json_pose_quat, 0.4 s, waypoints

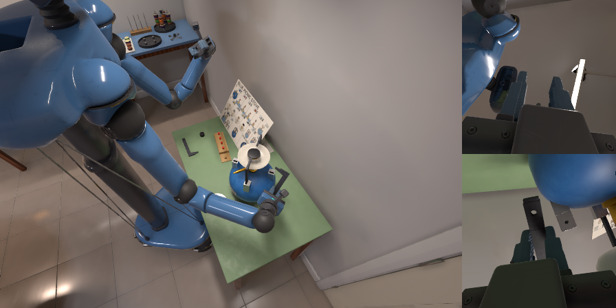R 509 -407 199, 62 57 -54, -56 80 20, 19. L 385 69 639, -43 -79 44, 86 -22 45, 33. Base. Camera 196 -726 1046, 21 56 -80, 91 -40 -4
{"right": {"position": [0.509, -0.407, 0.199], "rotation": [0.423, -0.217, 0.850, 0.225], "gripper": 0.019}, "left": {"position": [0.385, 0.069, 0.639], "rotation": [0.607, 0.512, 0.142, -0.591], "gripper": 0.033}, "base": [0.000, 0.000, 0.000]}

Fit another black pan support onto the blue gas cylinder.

{"right": {"position": [0.528, -0.362, 0.259], "rotation": [0.606, -0.265, 0.704, 0.258], "gripper": 0.010}}
